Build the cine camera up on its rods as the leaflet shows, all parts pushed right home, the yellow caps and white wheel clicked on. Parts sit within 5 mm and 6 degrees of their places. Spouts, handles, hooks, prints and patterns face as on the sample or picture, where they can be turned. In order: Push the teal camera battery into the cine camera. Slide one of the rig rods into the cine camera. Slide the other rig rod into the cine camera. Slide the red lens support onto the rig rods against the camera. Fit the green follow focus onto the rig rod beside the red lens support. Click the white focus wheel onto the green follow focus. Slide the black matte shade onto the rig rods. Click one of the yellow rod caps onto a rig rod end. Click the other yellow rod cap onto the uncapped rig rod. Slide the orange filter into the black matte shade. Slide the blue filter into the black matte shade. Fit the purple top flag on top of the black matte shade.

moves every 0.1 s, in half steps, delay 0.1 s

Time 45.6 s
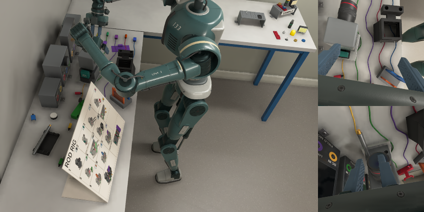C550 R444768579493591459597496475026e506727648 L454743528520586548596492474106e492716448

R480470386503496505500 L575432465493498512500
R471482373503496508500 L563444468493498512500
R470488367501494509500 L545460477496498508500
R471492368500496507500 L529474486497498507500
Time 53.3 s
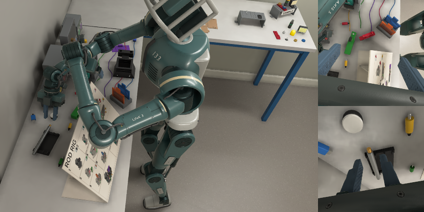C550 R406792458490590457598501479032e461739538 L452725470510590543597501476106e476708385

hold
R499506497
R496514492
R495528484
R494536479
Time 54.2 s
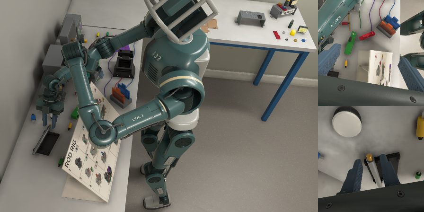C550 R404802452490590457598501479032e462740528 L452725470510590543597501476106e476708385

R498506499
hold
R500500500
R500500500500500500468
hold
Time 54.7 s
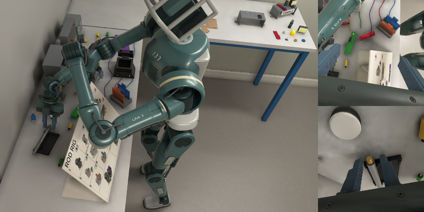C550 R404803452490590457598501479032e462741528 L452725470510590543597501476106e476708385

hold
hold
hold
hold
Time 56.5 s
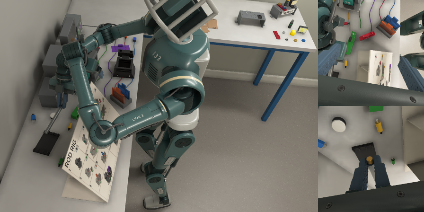C550 R420775463490590457598501478013e461738552 L452725470510590543597501476106e476708385

hold
hold
B498497500
B495492500
B492485500
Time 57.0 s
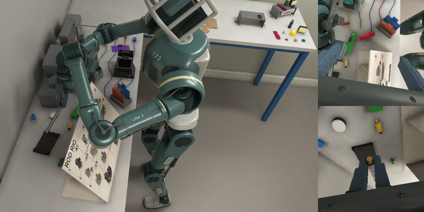C550 R420775463490590457598501479013e461737553 L452725470510590543597501476106e476708385

B489480500
B486475500
B484471501
B482467501
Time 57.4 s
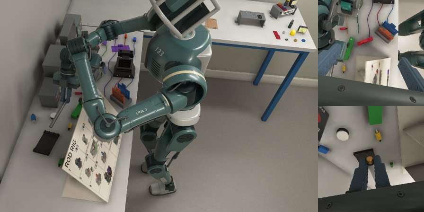C550 R424775473490590457598501479013e466737564 L456725480510590543597501476106e481708397

B480464500
R500500500 B479463500
B479462500
B480463501
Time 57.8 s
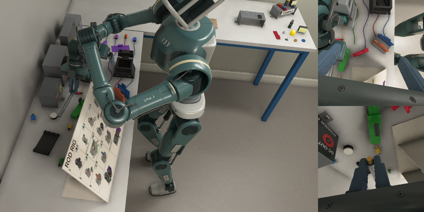C550 R431775489490590457598501479013e472737580 L463725496510590543597501476106e488708413

B480465501
B481467500
B483471500
B486475500
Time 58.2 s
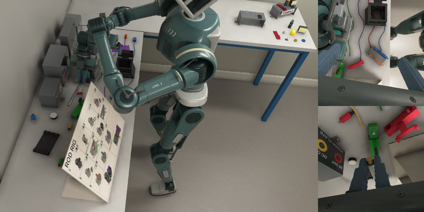C550 R437775502490590457598501479013e477737592 L469725509510590543597501476106e493708424

B489480500
B492485500
B495491500
hold
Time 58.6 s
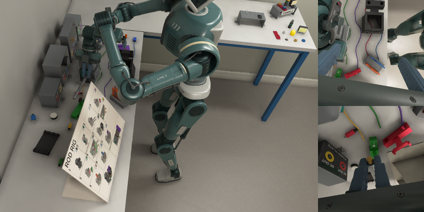C550 R441775512490590457598501479013e481737601 L473725519510590543597501476106e497708434

hold
hold
hold
hold
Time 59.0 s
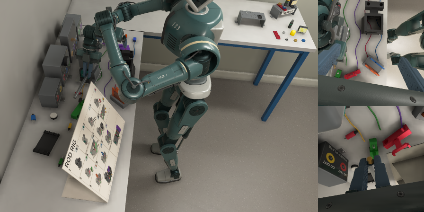C550 R441775512490590457598501479013e482737602 L473725519510590543597501476106e497708435

E496500
E477501
E447502
E412504
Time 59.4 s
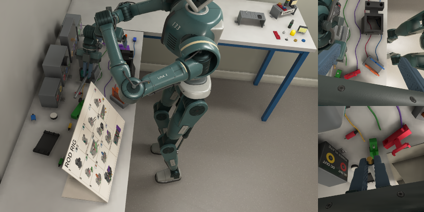C550 R441775513490590457598501479013e482737602 L473725520510590543597501476106e497708435

E383505
E367506
E367506
E383505
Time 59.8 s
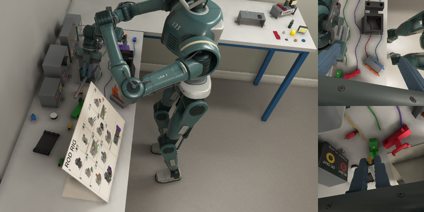C550 R441775513490590457598501479013e482737602 L473725520510590543597501476106e497708435

E414504
hold
hold
hold
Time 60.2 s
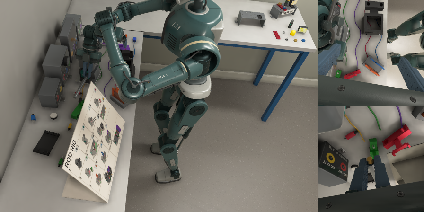C550 R441775513490590457598501479013e482737602 L473725520510590543597501476106e497708435

hold
hold
hold
hold
R504502514
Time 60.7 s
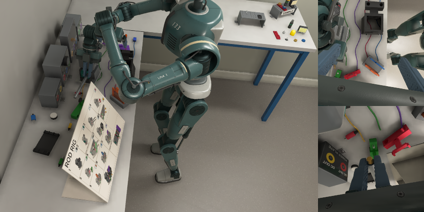C550 R441775513490590457598501479013e482737602 L473725520510590543597501476106e497708435

R508506531
R517510558498500501500
R524514583 L498502501
R529518606497498499500 L491510504
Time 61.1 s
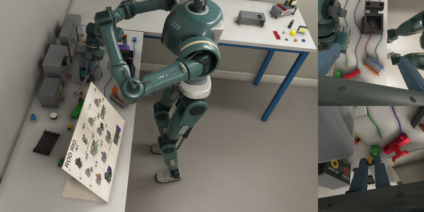C550 R444777521489589456598501479013e484738608 L473725520510590543597501476106e497708435

R533520619497498499500 L478522510
R537536636 L457542519
R540552644498502497500 L439562531
R534534636494500499500 L422576537
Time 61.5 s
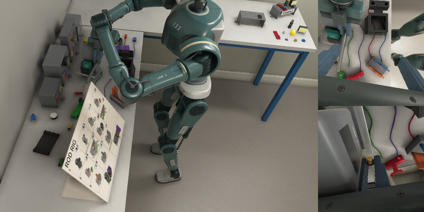C550 R451779544489589456598503480013e494739630 L467732522510590543597500476106e496710437

R538540641493500497500 L411586540
R541548638e600456597 L404594544
R538558645492500488500e597444585 L404594544
R495504496497500499500 L506492501500500500500
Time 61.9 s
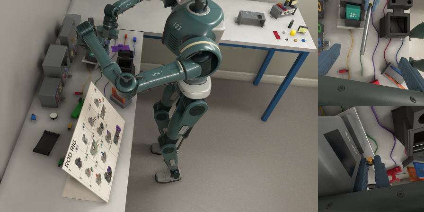C550 R456779565484587453598508481013e511732650 L450749530511590543597500475106e491716448

hold
hold
hold
hold
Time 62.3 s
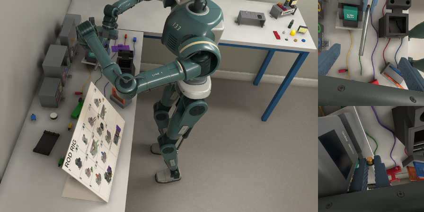C550 R456779564485587453598508482013e510733649 L453746528510590543597501476106e492715447

hold
R498502501
R498500501
R499500498
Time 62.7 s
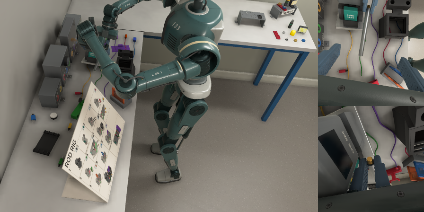C550 R456779564485587453598508482013e510733649 L453746528510590543597500476106e492715447

R497500499499500498500
R497500499
R496502501499502498500
R494502499501502497500
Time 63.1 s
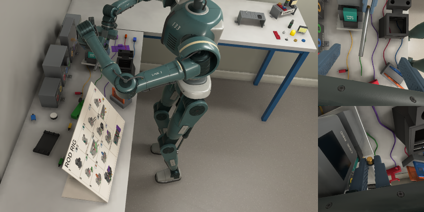C550 R455779564486587453598507482013e509733648 L453746528510590543597500476106e492715447

R492500496502500496500
R493500493504500495500
R491502494504500495500
R487502494503500493500
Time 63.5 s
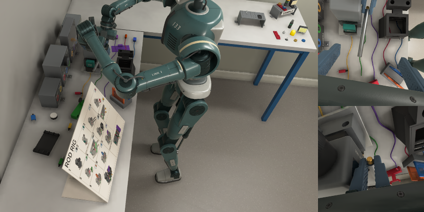C550 R455779563488589455598504482013e508733647 L453745528510590543597500476106e492715447

R484504494503500493500
R481504493506500494500
R481508493506500494500
R483508492506502494500
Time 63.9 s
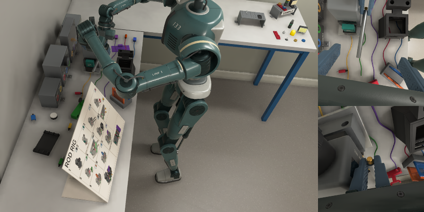C550 R453779562493590458599500483013e504734644 L453745528510590543597501476106e492715447

R486508493507502496500
R487510494507500496500
R488508493505500497500
L497500499
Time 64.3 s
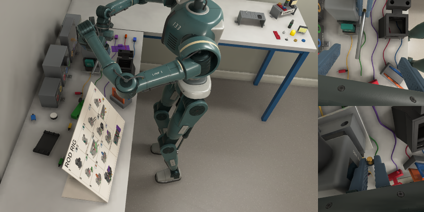C550 R452780561495592462598498483013e501735641 L453745528510590543597501476106e492715447

R491506497503502501500
R491506497
hold
hold
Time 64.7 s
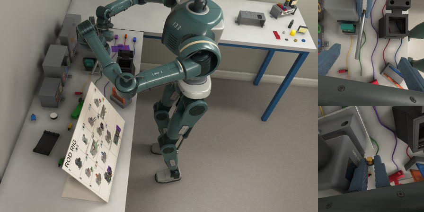C550 R452780561494593463598499482013e501735641 L453745528510590543597500476106e492715447

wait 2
R493504497
R496504498
R499504498
R501502497
R501500497
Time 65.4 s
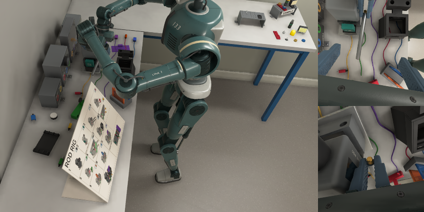C550 R453780561495593463598498482013e501735641 L453745528510590543597500476106e492715447

R501498497
R503494498498500501500
R503494498
R503492498
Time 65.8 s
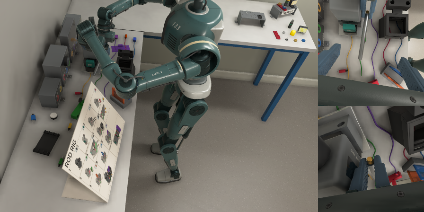C550 R455780561495593463598498482013e502735641 L453745528510590543597500476106e492715447

R509490499
R518488498
R523484499499500498500
R525480498
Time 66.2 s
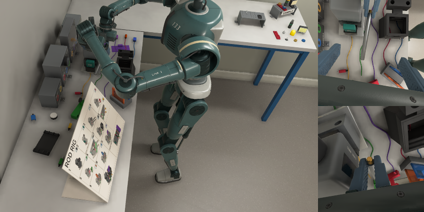C550 R457778560494593463598499482013e503734642 L453745528510590543597500476106e492715447

R525480498
R522482497
R516486499
R510490501
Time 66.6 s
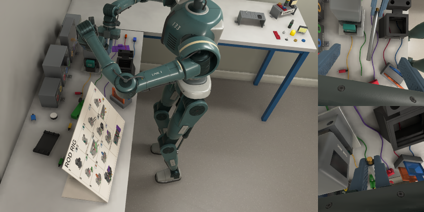C550 R462774560495592462598498482013e504733644 L453745528510590543597500476106e492715447

hold
R502498499
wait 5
R501500497
hold
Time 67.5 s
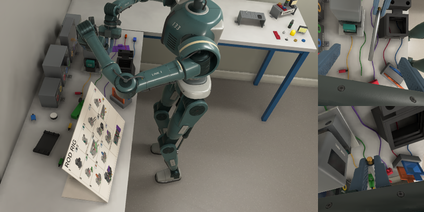C550 R463773560495592462598498482013e504732645 L453745528510590543597500476106e492715447

hold
hold
R503502505500508500500 L491502511498498501500
R507504507502514499500 L484504523498494501500
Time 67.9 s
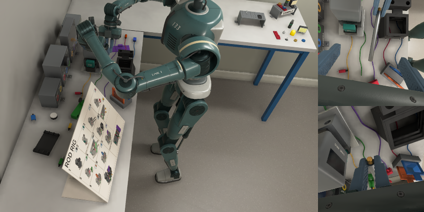C550 R463773559495592462598498482013e504733644 L453745528510590543597500476106e492715447

R509504511503516498500 L483506528498494501500
R512504507503514498500 L485510524498494501500
R510502501504512499500e518556481 L487512523500494500500
R510502508503514498500e538608456 L487512523500494500500
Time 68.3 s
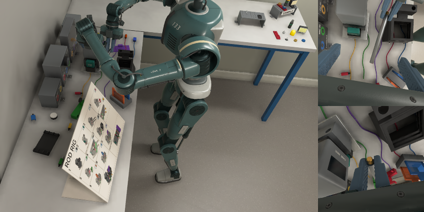C550 R465774561492593465596498471013e506736644 L449747534508590542598501480106e490715453

R510506515502518496500e546610450 L485512524
R510508522503518498500e542574465 L484514527498496501500
R516508539502518499500e548538497 L475532550500494500500
R526508564500514500500e567510532 L468554571502490499500
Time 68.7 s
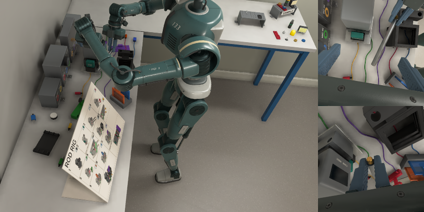C550 R467775563490594468592497461013e513751638 L446749538507591542598501483106e489715457

R526506593495498503500e588474571 L467562577501492497500
R524502609490480507500e600440590 L473556568500494500500
R520498607487470509500e597426585 L480542547500496500500
R517498594487468509500 L488526529500496500500
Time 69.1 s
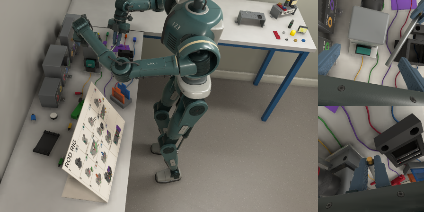C550 R472776581488593464592497461013e531747650 L440760553505590542599500488106e487718473

R511498567490476507500 L493512512
R505498544495484503500 L498504504
R503500522
hold
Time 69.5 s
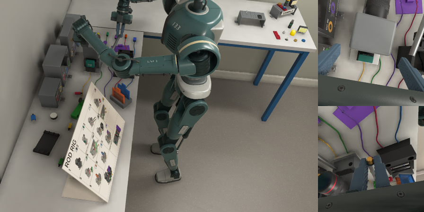C550 R475775597492589455598499479013e544737659 L438764556505590542599500489106e487719478

hold
hold
L499506503
L501516509
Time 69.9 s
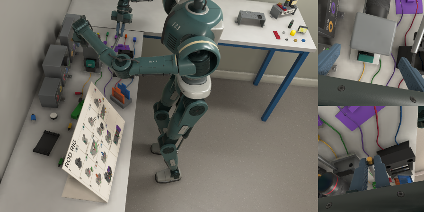C550 R475776597492589455598499479013e544737659 L438764556505590542599500489106e487719478

L501532516
L501544523
L502552528
L502554528501498502500
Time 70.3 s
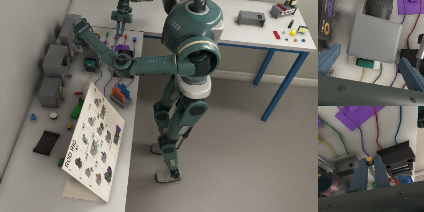C550 R475776597492589455598499479013e544737659 L438773561505590542599500489106e488722483

R500500500498500501500 L502552525
L503544522
L503530515
L501518509
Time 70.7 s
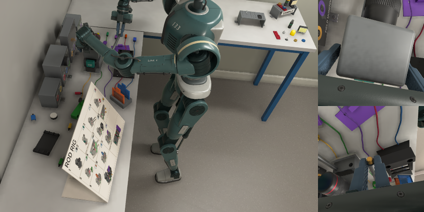C550 R475776597491589455598499479013e544737659 L439781565504590543599501490106e490725488

hold
hold
hold
L500500500500500500463
hold
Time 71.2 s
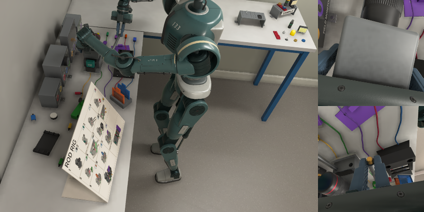C550 R475776597491589455598499479013e544737659 L439783566504590543599501490106e490726489

hold
hold
hold
hold
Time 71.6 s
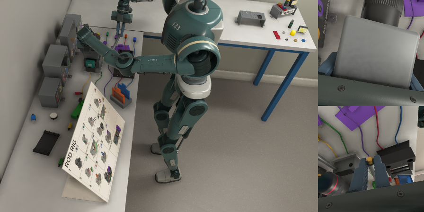C550 R475776597491589455598499479013e544738659 L439783566504590543599501490082e490726489

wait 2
L500496500
L501494497
L498490487500502500500
R502498499 L498488475500504500500
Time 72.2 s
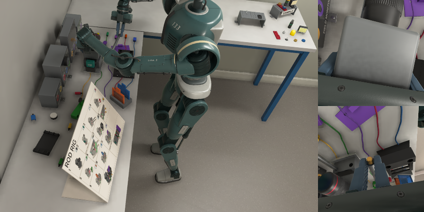C550 R475776597492589455598499479013e544738659 L439783566504590543599501489082e490726489

L495486456500508500500
L491484439500508500500
L490484430500508500500
L489486433500506500500
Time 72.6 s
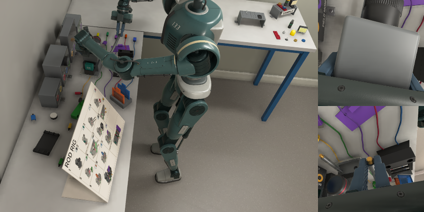C550 R475776597491589455598499479013e544738659 L439783558507590543599501483082e490727484

L492488441502506499500
L492492448500506500500
L492498455
L494500473502502499500
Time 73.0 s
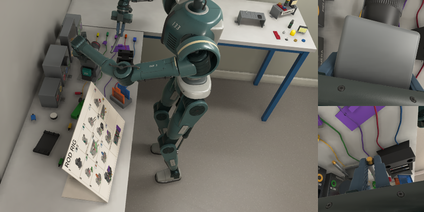C550 R475776597491589455598499479013e544737659 L438783548509590542597500478082e489727476

L495504482
L495506484
hold
hold
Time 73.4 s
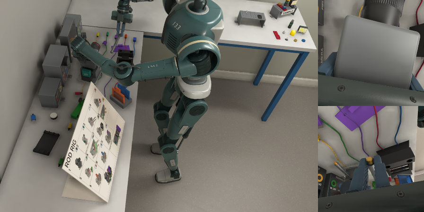C550 R475776597491589455598499479013e544737659 L438783547509591541597500477082e489727475

R489506498502500499500 L494508487
R477512498503498501500 L495508489500500500500
R457524497504496499500 L496508491
R443536497504496499500 L497510492
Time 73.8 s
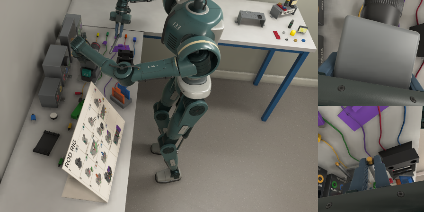C550 R471779597492590456598499481013e539738658 L438783547509591541597500477082e489727475

R428542497504496499500 L498510494
R424544497 L499512496
R429536501501502502500 L501512497
R443526504497504502500 L500512500
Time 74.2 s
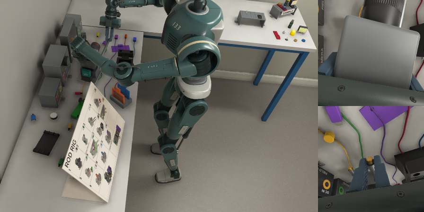C550 R458786596494591458599499483013e530744652 L438783547509590542597500477082e489727475

R461514506495506503500
R477508505495506503500
R489502505
hold
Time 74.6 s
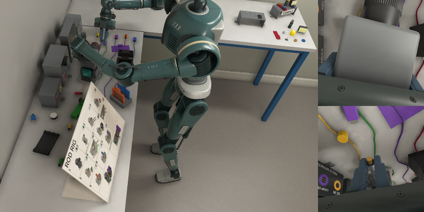C550 R451789598491589456598500479013e525747648 L438783547510590542597500477082e489728475

hold
hold
hold
hold
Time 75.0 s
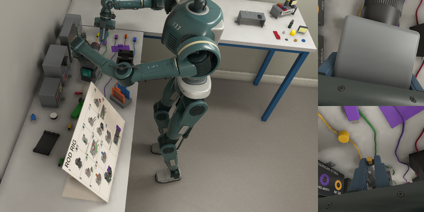C550 R451789598490589456598500479013e526747648 L438783547510590542597501477082e489728475

hold
R497500499
hold
hold
